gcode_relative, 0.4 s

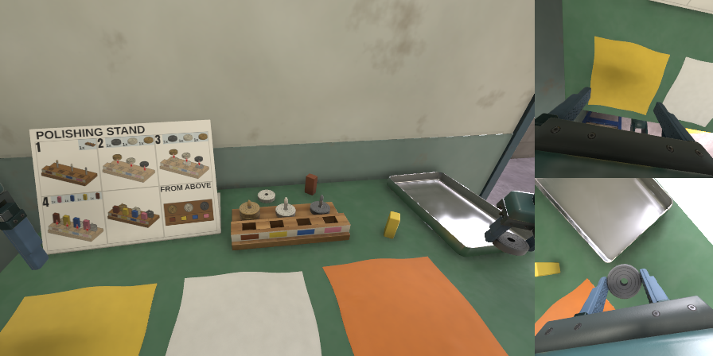R 420 -529 108, 30 -16 -94, -45 -89 1, 55. L 368 333 209, -1 0 -100, 1 -100 0, 110. Base. Head -6 31. Camera 118 -9 468, 85 -9 -52, -10 -99 0

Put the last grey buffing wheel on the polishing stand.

T1 G91 G1 X42.3 Y57.5 Z17.7 A0.0 B0.1 C5.7 S49.6
